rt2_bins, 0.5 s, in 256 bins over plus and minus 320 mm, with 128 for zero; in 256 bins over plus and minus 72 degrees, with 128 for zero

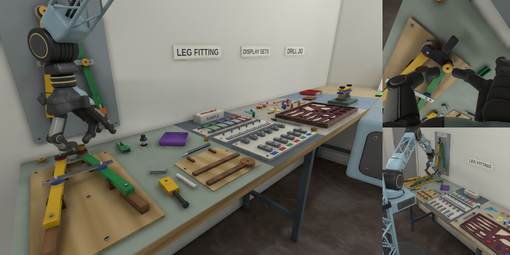R 777 417 65, 2 -2 -100, 52 -85 3, 25, tips 0 -25 157, 30 115 165, 0 23 160, -30 115 165. Camera 140 532 297, 71 -63 -33, -67 -74 -4

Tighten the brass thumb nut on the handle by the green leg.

0 121 129 129 128 128 220 211 128 128 128 128 130 126 128 128 128 128 130 126
